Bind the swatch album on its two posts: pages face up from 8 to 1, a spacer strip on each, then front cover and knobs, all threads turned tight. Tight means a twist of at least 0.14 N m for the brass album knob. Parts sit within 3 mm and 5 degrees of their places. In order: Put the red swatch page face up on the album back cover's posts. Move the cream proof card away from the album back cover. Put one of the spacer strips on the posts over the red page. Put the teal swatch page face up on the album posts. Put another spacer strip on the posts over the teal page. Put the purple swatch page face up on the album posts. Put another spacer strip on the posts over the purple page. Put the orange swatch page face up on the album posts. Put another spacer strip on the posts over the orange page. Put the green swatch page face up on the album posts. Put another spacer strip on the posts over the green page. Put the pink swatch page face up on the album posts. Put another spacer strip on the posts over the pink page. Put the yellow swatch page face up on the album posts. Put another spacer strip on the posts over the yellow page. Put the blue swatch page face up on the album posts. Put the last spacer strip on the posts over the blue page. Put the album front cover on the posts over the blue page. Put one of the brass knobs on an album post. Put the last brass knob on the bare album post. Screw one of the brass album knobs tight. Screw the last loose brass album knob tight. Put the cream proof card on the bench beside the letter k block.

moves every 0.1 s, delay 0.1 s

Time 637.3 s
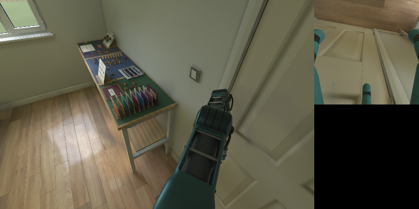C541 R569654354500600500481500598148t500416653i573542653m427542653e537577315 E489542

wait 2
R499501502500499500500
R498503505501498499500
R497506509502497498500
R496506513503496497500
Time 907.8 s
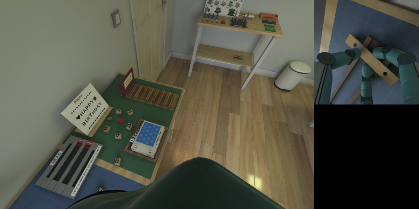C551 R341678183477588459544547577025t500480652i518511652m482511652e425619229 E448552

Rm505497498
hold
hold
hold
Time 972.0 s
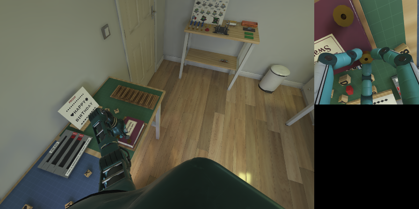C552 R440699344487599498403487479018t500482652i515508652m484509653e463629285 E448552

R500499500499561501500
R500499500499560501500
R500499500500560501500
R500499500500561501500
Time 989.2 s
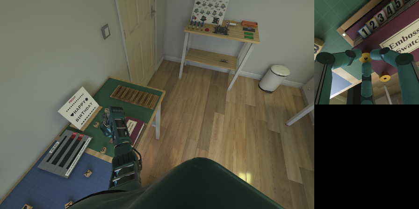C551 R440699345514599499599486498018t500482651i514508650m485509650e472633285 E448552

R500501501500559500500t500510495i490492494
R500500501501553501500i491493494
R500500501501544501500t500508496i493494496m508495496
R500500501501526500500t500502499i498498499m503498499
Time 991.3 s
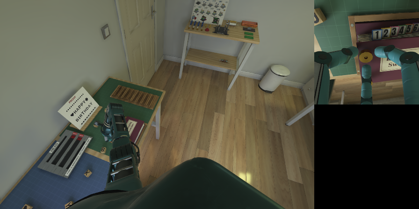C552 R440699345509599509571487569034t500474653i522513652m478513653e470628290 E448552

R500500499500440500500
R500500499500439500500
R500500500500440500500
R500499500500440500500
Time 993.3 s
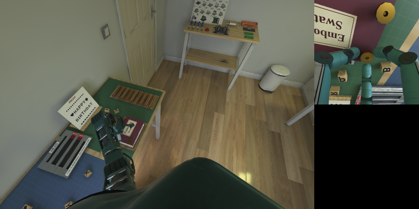C552 R440699345494599488456487411029t500477652i520511652m481511652e466634279 E448552

R499501500501447500500t500505500i497498500m504498500
R500500501501457500500i496498500
R501500501500474500500t500506500i496497500m505497500
Rt500505500i496498500m504498500
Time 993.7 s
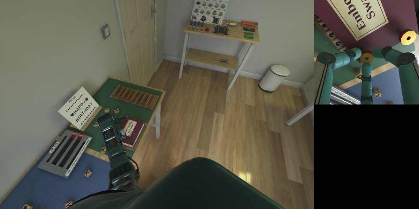C552 R439699345503599488524487404023t500481653i517510652m483510652e470637276 E448552

Rt500500499i496498500m500500499
R501500499500504500500t500504498i496498498m505497497
R501501499500524500500t500509496i490494495m512493494
R501501499500546500500t500511496i489494494m513492494
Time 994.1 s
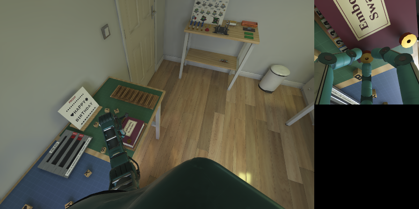C552 R440699345503599487522487403020t500482653i515509653m483510652e471637276 E448552

R501500499500558500500t500510495i489494494m513492493
R501500499500561500500t500511495i488493493m515491492
R500500499500561500500t500512494i486492492m516490491
R500500499500561499500m517490491
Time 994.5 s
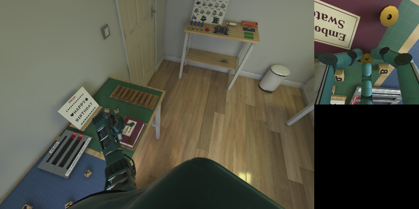C552 R440699345492599489444487418018t500483652i515508652m484509652e467635278 E448552

R500500499500560500500t500512494i486492492
R499500500500560500500
R499500500499560500500
R499500500499560500500
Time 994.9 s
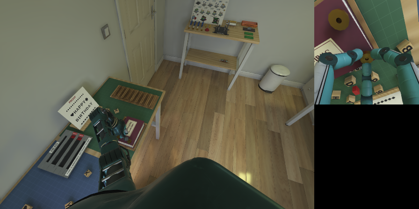C551 R440699345487599499402487489018t500483652i515508652m484509652e462629286 E448552

R499500501500561500500
R499500501500561500500
R499499501500561500500
R499500501500561501500
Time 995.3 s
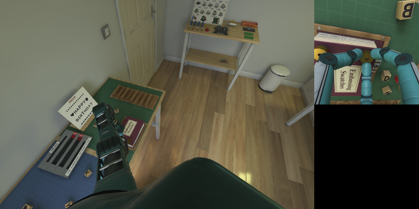C551 R440699345491599510428487568018t500483652i515508652m484509652e461621294 E448552

R499500502500561501500
R500500502500561501500
R500500502500561501500
R500500502500561501500
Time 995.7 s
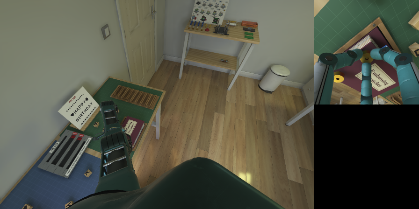C551 R440699345502599513506487599018t500483652i515509652m484509652e464619297 E448552

R500500502501561501500
R501500502501561501500
R501500502501561501500
R501500502501562501500
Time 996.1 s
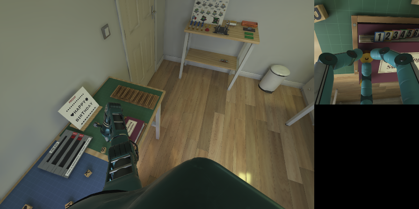C552 R440699345512599507579486559018t500483652i515508652m485509652e469627291 E448552

R502500501501561501500
R502500501501561501500
R502500501501561501500
R502500500502560500500
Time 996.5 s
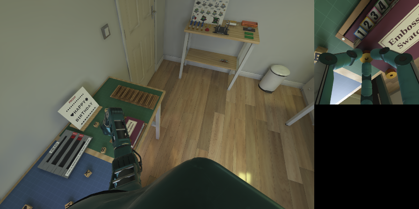C552 R440699345513599496596486477018t500483652i514508652m485509652e473634283 E448552

R502500500502554500500
R501500500501544500500t500510496i489494495m512492494
R501500500501527500500t500503498i496498498m504497498
Rt500499500i501500500m499500500
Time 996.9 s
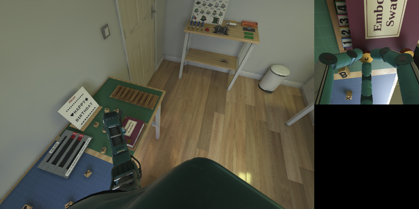C552 R440699345508599488559486420018t500483652i515508652m484509652e472637277 E448552

R501500499501502500500t500499500i501501500
Rt500498500i502501500m499501500
R500500500t500498500i502501500m498501500
Rt500495500i505503500m495503500
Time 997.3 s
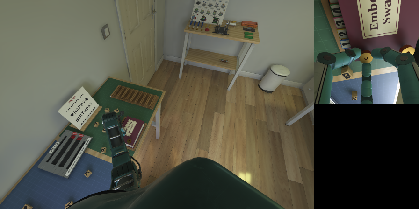C552 R440699345507599489555486418023t500480653i516509652m483510653e472637277 E448552

Rt500494499i505503500
Rt500495500
Rt500498500
R500499500500499500500
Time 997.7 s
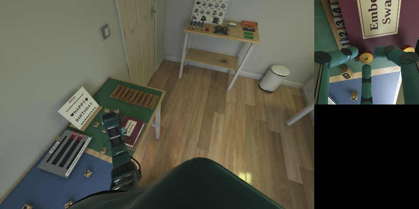C552 R440699345507599489555487418034t500474652i521512652m478513653e472637277 E448552

R500499500500493500500
R500499500500485500500
R500499499500469500500
R500499499500454500500i501500501
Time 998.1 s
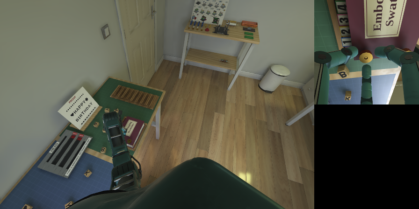C551 R440699345509599490567486427034t500474652i522512652m478513653e472637277 E448552

R499500500500447501500
R499500500500446501500
R500500500500446500500
R500500500500445500500t500502500i498499500m501499500
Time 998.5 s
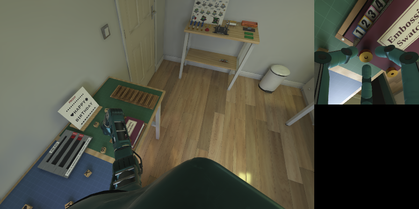C552 R439699345513599499599487493035t500474652i522513653m478513653e473635282 E448552

R500500500500445500500t500504499i494497498m505497498
R501499500500445500500t500502500i498499500m501499500
R500500500500445500500
R500501500500447500500t500501501i499499501m501499501
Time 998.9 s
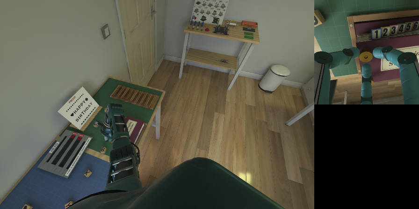C552 R440699345510599509574486566029t500477652i519511652m480511652e470629289 E448552

R500501499499452500500t500504500i496497500m504498500
R500500499499460500500t500505500i495497500
R500499500500476500500t500506500i495497500m505497500
Rt500501500i500500499m504498500
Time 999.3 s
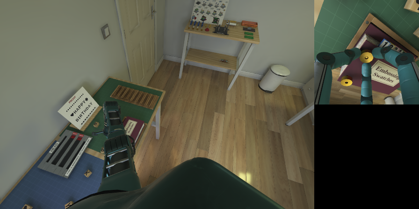C552 R440699345503599513520487597023t500480653i517510653m483510652e466622295 E448552

R500500500500499500500i500500499m504497500
Rt500506497i492495496m506497497
Rt500514494i482489491m515492491
R500500500500504500500t500518492i478487488m519489488
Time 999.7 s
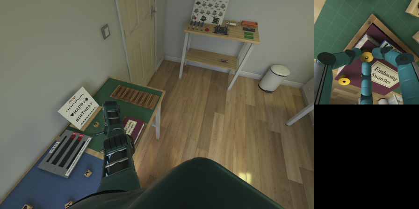C551 R440699345502599513517487598020t500481653i516509653m485509653e465621296 E448552

R500500501500523500500
R500500501500544500500
R500500501500556500500t500517492i480488488m520488487
R500500501500558500500t500519490i477487486m522487485
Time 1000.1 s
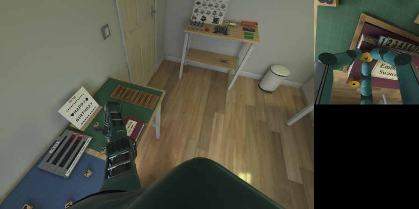C551 R440699345508599511555487582018t500482652i514508652m486508652e468624294 E448552

R500500501500558500500t500521489i475485484m525486483
R501500501500558500500t500521488i474485483m525485482
R501501501501558500500
R501503500501558500500t500520489i478487484m522487484
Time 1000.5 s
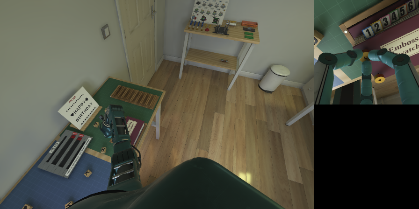C551 R439698345514599502598486515012t500484651i510506651m487507651e471631287 E448552

R501504499500559501500m524486483
R501505500500558501500
R501505500500552500500
R501505499500543499500t500515492i477487483
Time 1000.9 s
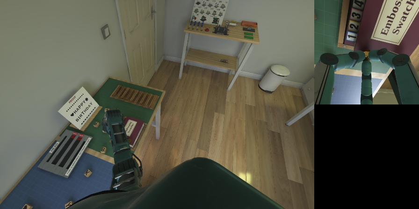C551 R439698346510599492578487439010t500488649i511506651m487507651e473636280 E448552

R500505500500526499500
R500505500500511499500m523487483
Rt500508496i484491489m516491489
Rt500495501i499499497m502499497
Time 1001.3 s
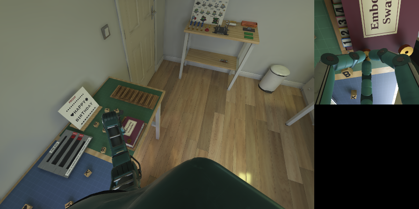C551 R439698346507599490556487418010t500488649i511507651m487507652e472637278 E448552

Rt500487503i510506501m492505501
R501505499t500485504i512507502m490506502
Rt500482505i512507502m489507502
R500502500500501500500i505503501m494503501
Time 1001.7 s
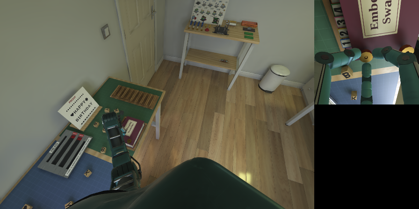C551 R440699345507599489556487418029t500477652i520511652m480511652e472637277 E448552

Rt500498500m499501500
Rt500502500
R500500500500497500500t500504500i498499500m502499500
R500500500502483501500t500504499i496498499m504498499
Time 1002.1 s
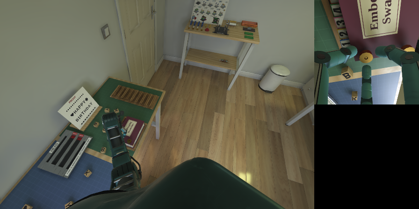C551 R439699345507599489555487418036t500473653i523513652m477513652e472637277 E448552

R500499500503467503500t500510496i487492494m513492494
R501500499504458505500t500503499i497498499m503498499
R501501499503458506500t500507498i492496497m508495497
R501502500503462506500t500496502i505503503m495503503
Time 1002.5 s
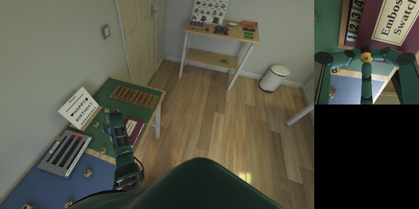C552 R440699345506600497587494451021t500480651i515509650m484509650e475638276 E448552

R500501501502468505500t500502499i497498499m503498499
R500501501501481503500
Rt500505498i494496497m507496497
Rt500504499i494496497m507496497
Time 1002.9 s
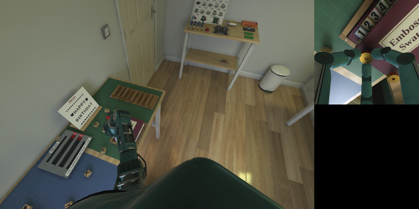C552 R440700345500600500599500486021t500480650i516509650m484510651e476637279 E448552

Rt500505499i493496497m508495496
Ri492495496m509495496
R500500501500503500500t500506498i491495496m510494496
R500500501500517500500t500506497i490494495m511494495
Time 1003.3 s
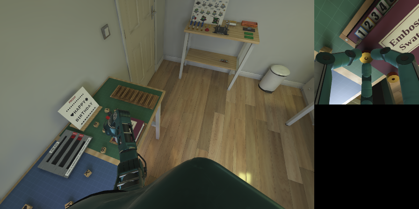C551 R440700345500600500599500486019t500482651i515509650m484509651e476637280 E448552

R500501500500533500500t500507497i489494495m512493494
R500501500500541500500t500508496i489494494m513492493
R500501500500542500500t500509496i487493493m514492492
R500501500500539500500t500510495m515491491
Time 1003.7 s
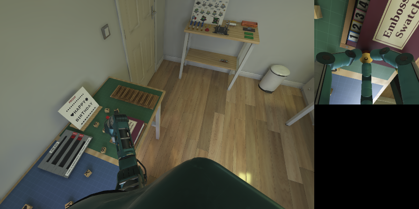C551 R440699345500600500583500444018t500482650i513508650m484509651e477639275 E448552

R499501500501532500500m516491491
R498503500501519500500t500504498i495498498m510494495
Rt500499501i497498499m506497498
R498504501499502499500t500496502i500500501m502499499
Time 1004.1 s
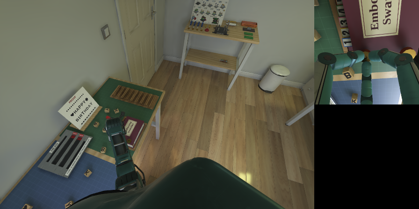C551 R440699346499600501556501417011t500486648i511506648m487508650e475641271 E448552

Rt500492503i506504502m496502501
Rt500488504i511506504m491505503
R499505501t500487504i512507504m490506503
Rm489506504
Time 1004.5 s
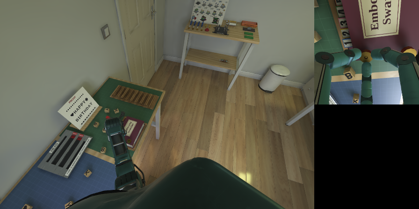C551 R439699345500600500555500417024t500478651i518510651m484509650e475641270 E448552

Rt500498501i503502501
R500500500500497500500t500502500i499499500m501500500
R501499499500483500500t500505498i493496497m507496497
R501499499500467500500t500502500i498499500m502499500
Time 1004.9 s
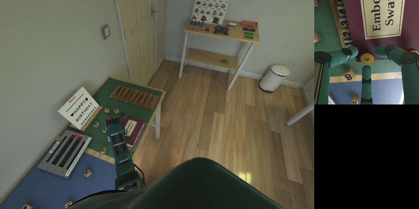C552 R440700345500600500559500419035t500475653i522513653m477513653e476641270 E448552

R500499500500458500500t500504499i495497498m505497498
R500500501500458501500t500509497i489494495m511494495
R500501501500462501500t500503501i498499501m502499501
R500500500500468500500t500497501i502501502m500500502
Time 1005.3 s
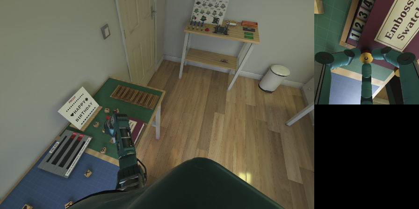C552 R440700345500600500593500464020t500480651i515509650m484509650e477639275 E448552

R500500500500481500500t500508497i490494495m510494496
R500500500500493500500t500522488i473485482m527485482
Rt500531482i465480471m535480471
Ri466480472
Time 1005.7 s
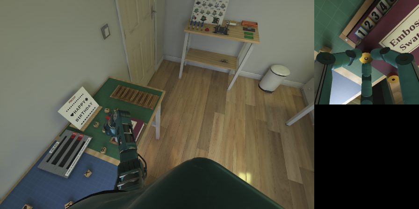C552 R440700345500600500599500487018t500482651i514508650m485508651e477637279 E448552

Rt500529482
R500499500500503500500t500530481i466481472m533481472
R500499500500518500500
R500499500500533500500
R501499500500542500500
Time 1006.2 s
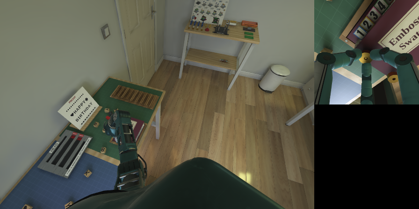C552 R440700345500600500597500477017t500482651i514508650m486508650e477637278 E448552

R502499500500543499500
R503503499500539499500t500520486m531482474
R502505498500533500500
R501505498500520500500t500522486i468482472m533481472
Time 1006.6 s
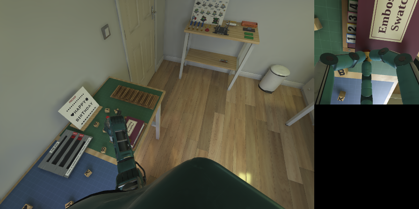C551 R439699346500600500570500429010t500489648i512507650m487508650e476641272 E448552

R500505499m532481472
R500505499499504499500t500515491i477487482m524486482
Rt500500499i495497496m507496495
Rt500488503i509505502m493504501
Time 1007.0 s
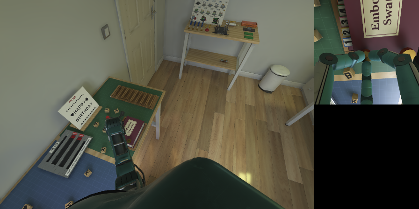C551 R439698346500600501557501418011t500487649i511506650m487508650e476641270 E448552

Rt500486504i512507503m490506502
Rt500484505i514508504m489507503
Rt500487504i508505502
R500501500500500500500t500497501i502501501m498501501
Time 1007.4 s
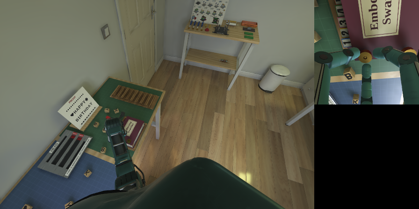C551 R440699345500600500556500417032t500475652i521512652m479512652e476641270 E448552

Rt500502500
R501500500500491500500t500503499i499499500
R500499500500474500500t500509497i491495496m509495497
R499499501500462500500t500503500i498499500m502499500
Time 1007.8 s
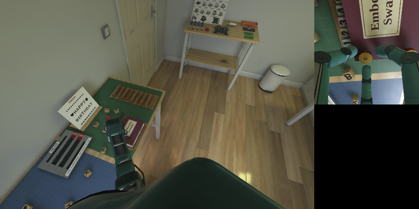C551 R440700345500600500559500419037t500473653i523513653m477513653e476641270 E448552

R500500502500457500500t500506498i493496497m506496497
R500501502500459500500t500512495i485492493m514492493
R500500502500464501500t500503501i498499501m502499501
R500500501500475501500t500497501i504502502m497502502
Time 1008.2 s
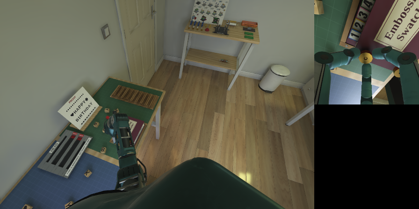C552 R439700345500600500593500464021t500480651i515509650m484509650e477638276 E448552

R500499501500488500500t500509496i489493494m513493494
R500500500t500521487i474485481m527484481
Rt500524487i472484480m529483480
Rt500521490i476486484m525485483
